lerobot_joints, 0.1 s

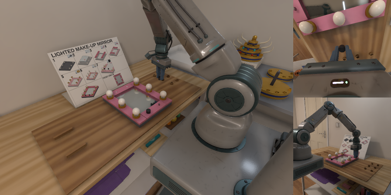R joints -4 47 -47 111 49 45 30, 469 -253 102, 1 -1 -100, 98 -21 1, 21. Torso joints 541. Base. Camera 19 410 534, 52 -62 -59, -77 -64 0
{"j1.pos": -3.6, "j2.pos": 46.5, "j3.pos": -47.1, "j4.pos": 110.6, "j5.pos": 49.1, "j6.pos": 44.7, "j7.pos": 30.3, "grip.pos": 19, "t1.pos": 541.1, "forward.pos": 0.0, "left.pos": 0.0, "turn_left.pos": 0.0}

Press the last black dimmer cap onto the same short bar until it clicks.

{"j1.pos": -9.5, "j2.pos": 40.1, "j3.pos": -48.6, "j4.pos": 119.7, "j5.pos": 47.3, "j6.pos": 41.5, "j7.pos": 29.7, "grip.pos": 0, "t1.pos": 541.0, "forward.pos": 0.0, "left.pos": 0.0, "turn_left.pos": 0.0}
